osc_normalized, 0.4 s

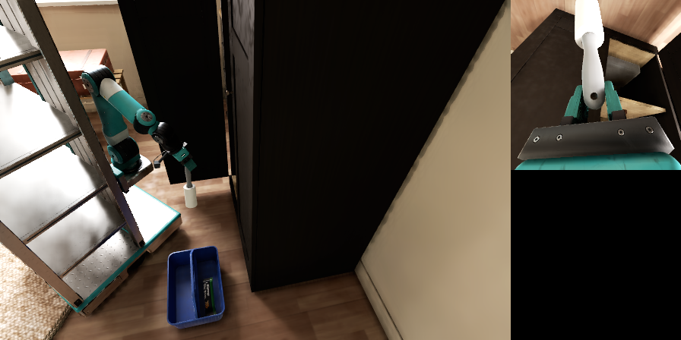R 301 -473 642, 26 -32 -91, 33 92 -22, 28. Camera -285 -1171 1452, 61 38 -69, 54 -84 2

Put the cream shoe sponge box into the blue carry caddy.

[-0.420, 0.006, -0.451, 0.078, 0.322, 0.573, 0.59]
